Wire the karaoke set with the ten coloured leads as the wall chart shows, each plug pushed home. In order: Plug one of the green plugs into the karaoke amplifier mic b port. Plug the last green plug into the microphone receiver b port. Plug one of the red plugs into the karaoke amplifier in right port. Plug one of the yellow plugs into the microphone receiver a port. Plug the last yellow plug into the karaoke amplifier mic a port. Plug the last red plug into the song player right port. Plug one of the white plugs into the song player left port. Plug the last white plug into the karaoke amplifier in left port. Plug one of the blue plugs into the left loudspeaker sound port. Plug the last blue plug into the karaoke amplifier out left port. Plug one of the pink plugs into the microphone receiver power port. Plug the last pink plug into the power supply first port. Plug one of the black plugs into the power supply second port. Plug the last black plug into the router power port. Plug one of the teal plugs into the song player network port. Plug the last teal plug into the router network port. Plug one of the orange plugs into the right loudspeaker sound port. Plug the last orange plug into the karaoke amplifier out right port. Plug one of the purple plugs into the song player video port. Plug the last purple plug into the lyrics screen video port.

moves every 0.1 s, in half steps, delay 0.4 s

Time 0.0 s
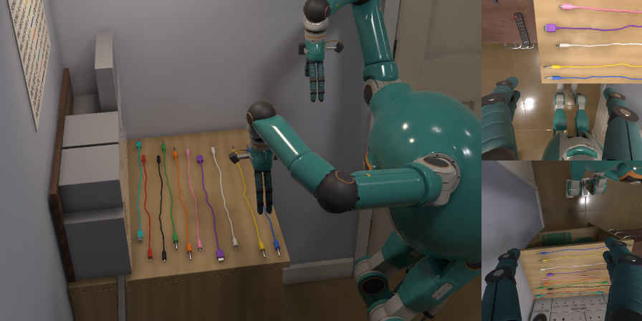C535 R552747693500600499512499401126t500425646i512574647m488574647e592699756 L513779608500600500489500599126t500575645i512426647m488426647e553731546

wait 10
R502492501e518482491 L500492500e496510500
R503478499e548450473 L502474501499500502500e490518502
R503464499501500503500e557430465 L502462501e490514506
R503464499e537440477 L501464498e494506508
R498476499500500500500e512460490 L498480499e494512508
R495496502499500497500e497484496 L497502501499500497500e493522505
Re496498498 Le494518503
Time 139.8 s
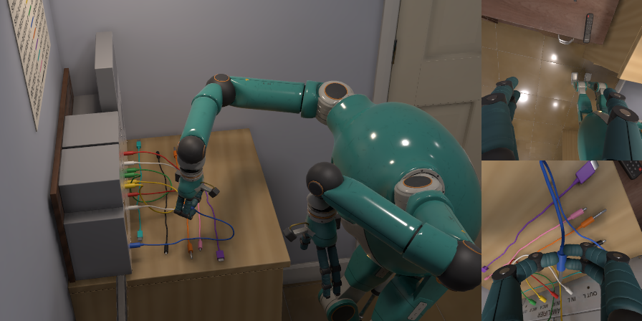C535 R463801613493598518462514409005t500488628i512510630m488510631e484742677 L542761519500600500468500595126t500575645i512426647m488426647e604725482

R438536544504460502500
R453526541504470502500
R470516527502480501500t500520486i500483490m500480488
R484508514t500517489i500486492m500483490
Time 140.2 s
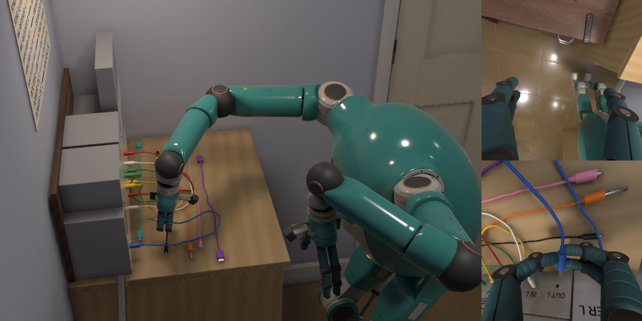C535 R445811614487597519502519402005t500488628i512509630m488510631e484747670 L542761519500600500468500595126t500575645i512426647m488426647e603725482

R495504504501498503500
R500500500
hold
hold
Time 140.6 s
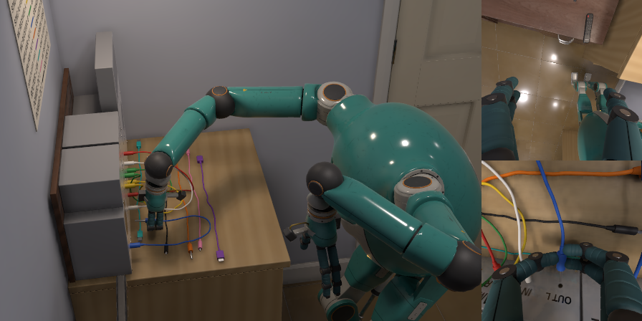C535 R436816621484597517521520404005t500488629i512509630m488510631e484750674 L542761519500600500468500595126t500575645i512426647m488426647e603725482

hold
R498498499500498496500
R494498499500496491500
R492498498500494491500
R492496498500494491500
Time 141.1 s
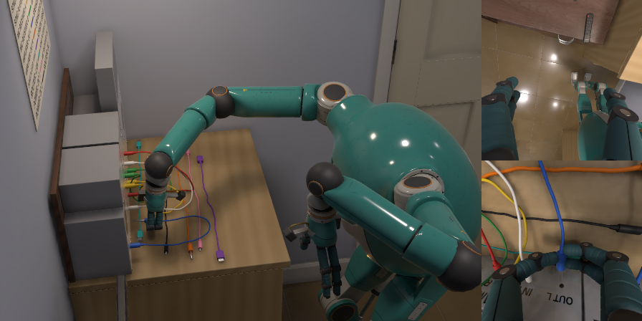C535 R436816621482597518521521404005t500488629i512509630m488510631e484750674 L542761519500600500468500595126t500575645i512426647m488426647e603725482

R492496498501496494500
R492498498
R491500500
R489502499
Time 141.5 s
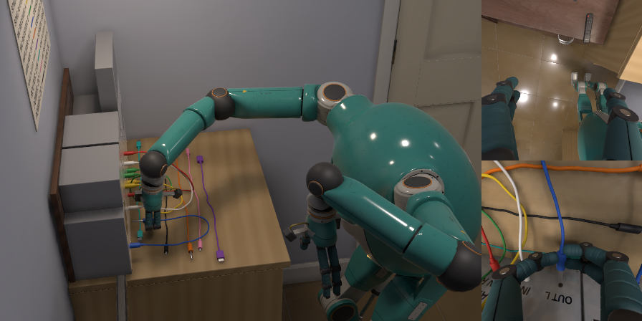C535 R435816621487598517525520405005t500488629i512509630m488510631e484750672 L542761519500600500468500595126t500575645i512426647m488426647e603725482

R489502499
R489500499
R489500499501500503500
R489500499
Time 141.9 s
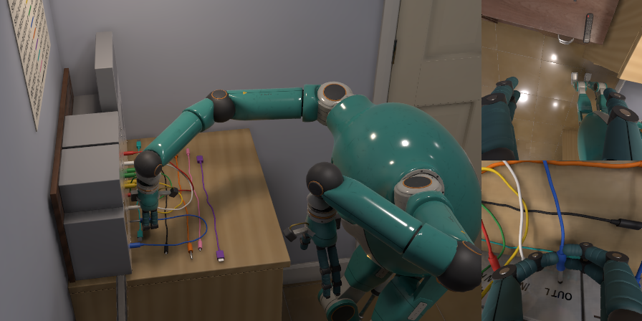C535 R433815620489598517527520406005t500488629i512509630m488510631e484750670 L542761519500600500468500595126t500575645i512426647m488426647e603725482

R489500499499498502500
R489500499
R487500500499500502500t500519486i500484490m500481488
R483500498t500521484i500482488m500479487
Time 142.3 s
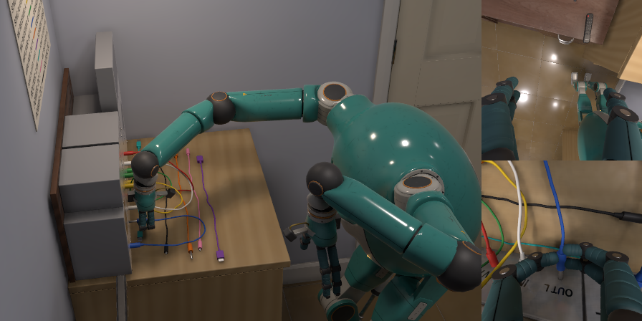C535 R431815620488598518527520406005t500488629i512509630m488510631e484751668 L542761519500600500468500595126t500575645i512426647m488426647e603725482

R483500498501500503500t500523482i500481487m500478485
R485500499
R483500498
R479500498498500504500
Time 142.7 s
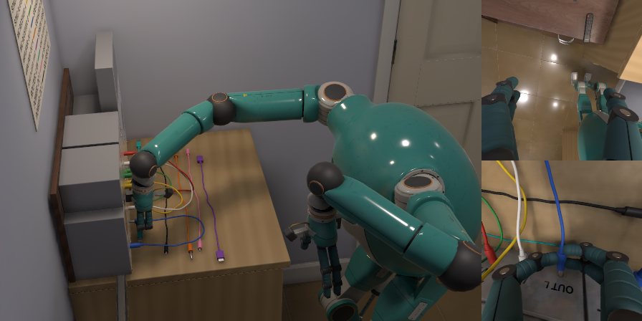C535 R429815620488598517527520406005t500488629i512509630m488510631e484751667 L542761519500600500468500595126t500575645i512426647m488426647e603725482

R474500498
R472500497
R479500498501500503500
R480500499500500504500
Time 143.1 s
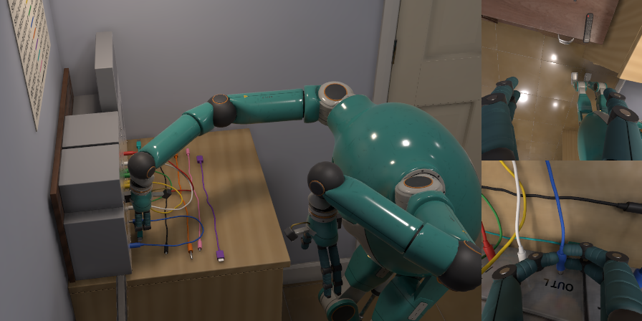C535 R428815619487598517527520406005t500488629i512509630m488510631e484752665 L543761519500600500468500595126t500575645i512426647m488426647e603725482

R482500500
hold
hold
hold
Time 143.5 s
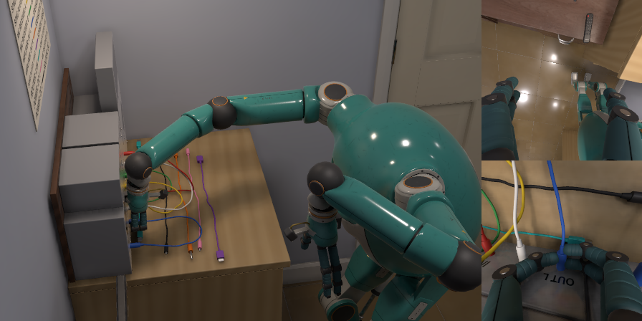C535 R425815619486598517527520406005t500488629i512510630m488510631e484752663 L543761519500600500468500595126t500575645i512426647m488426647e603725482

R488500501m500478486
R491500500t500517488i500487491m500484490
R493500501t500505496i500498497m500497496
R493498501t500495500i500506500m500506499
R499484497t500494501i500507500m500507499e500484500
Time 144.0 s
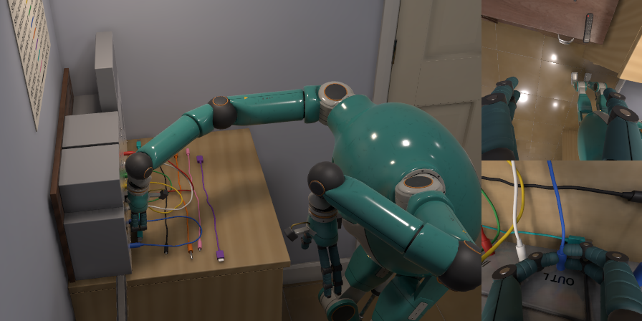C535 R425815619485597517527520406005t500488629i512510630m488510631e484752663 L543761519500600500468500595126t500575645i512426647m488426647e603725482

R511468497498502499500t500494502i500507501m500506500
R539466512498510499500m500503500
R566476530496518498500t500497500i500504500m500503500
R585478545494528499500t500497500
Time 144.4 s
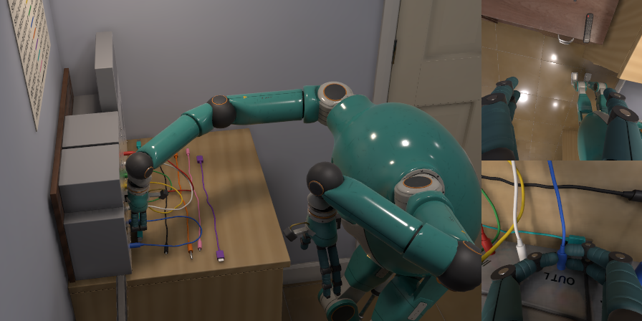C535 R425815619484597517527520406011t500486628i512513630m488513630e484752664 L542761519500600500468500595126t500575645i512426647m488426647e603725482

R597478556494536499500e511474599
R599478561494538499500e520472599
R598478563494540499500e526476595
R596478567493544501500e533478592
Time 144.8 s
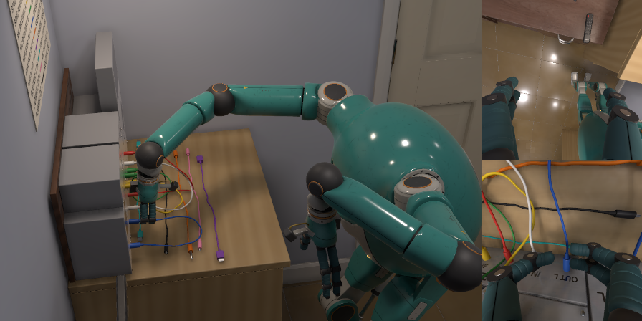C535 R435809623486598516518519403021t500481630i512519630m488518630e484747673 L542761519500600500468500595126t500575645i512426647m488426647e603725482

R595478573493546501500e541478594
R589476579493546501500e549474591
R582478584493548501500e560472593
R570476591495548502500
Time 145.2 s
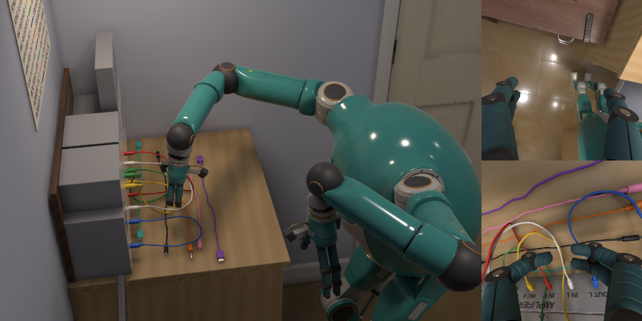C535 R456804636489598515489514402024t500479630i512520630m488520630e488741694 L542761519500600500468500595126t500575645i512426647m488426647e604725482

R557478602495548502500
R530486611495548502500
R502490616495548504500
R471500611497546505500
